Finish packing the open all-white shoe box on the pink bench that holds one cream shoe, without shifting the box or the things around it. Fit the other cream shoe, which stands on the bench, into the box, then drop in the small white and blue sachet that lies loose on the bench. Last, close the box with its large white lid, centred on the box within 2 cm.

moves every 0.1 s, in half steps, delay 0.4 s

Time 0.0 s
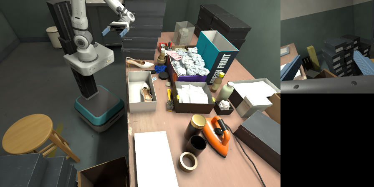C546 R460588456462507408408511538110e411525515

hold
R505508509505504494500
R512522521512510485500
R524538541521516474500
R535556556530524463500
R542566566537528455500
R543574571539530456500
R543578571539530454500
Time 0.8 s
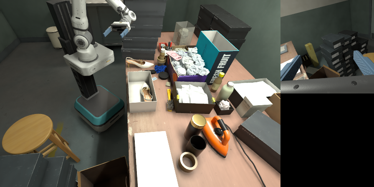C546 R462591459459514410411515543110e413525515

R547582571539530454500
R549584573539530454500
R549588573537530453500
R549590573537530453500
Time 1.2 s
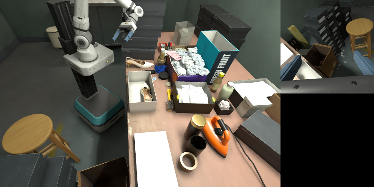C546 R470606473452549427429526565110e419526516

R549594571539530456490
R551594569539528456500
R552594567537528455474
R546586563532526459500
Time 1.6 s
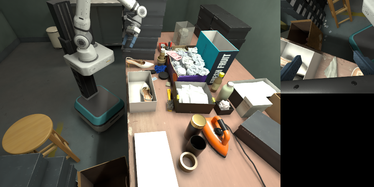C546 R481623488461580454454526585110e424528516

R541580554528522465484
R532564543523518470500
R523546530518512478500
R513526515509506487500
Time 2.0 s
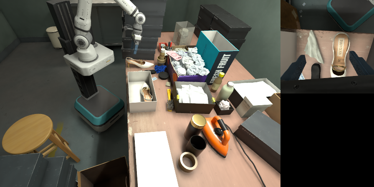C546 R491643503482597483479513597088e428529515

R505510507505502494500
hold
hold
hold
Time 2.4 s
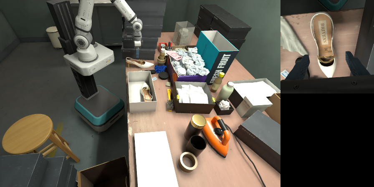C546 R497655511499600499492501600076e432530514

R500502498
R500516496
R501534494500498500496
R499556492500494500500
R499568488500492500493
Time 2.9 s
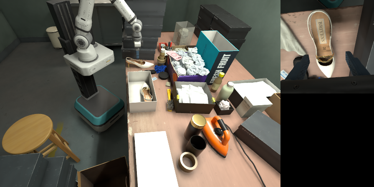C546 R498655511500600500492500600076e432530514

R501568490500494500496
R503560494500498500497
R500542498
R498526500
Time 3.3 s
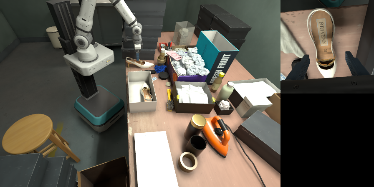C546 R498662510500600500491500600072e437533514

R498512500
hold
hold
R500498500500500500493
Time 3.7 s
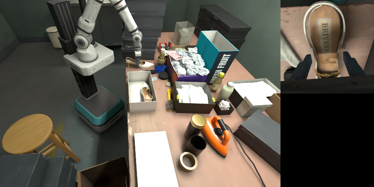C546 R498674509500600500488500599066e447538512

hold
hold
R500500500500500500493
hold
R500500500500500500493
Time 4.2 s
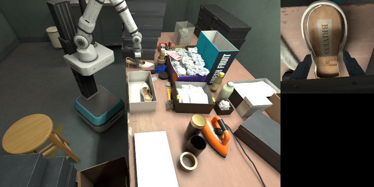C546 R498676509500600500488500599066e448539512

hold
hold
R500500500500500500493
hold
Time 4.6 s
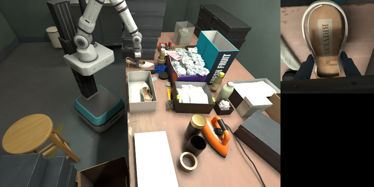C546 R498676509500600500488500599053e448539512

hold
hold
R500478500500502500493
R500454500500504500504
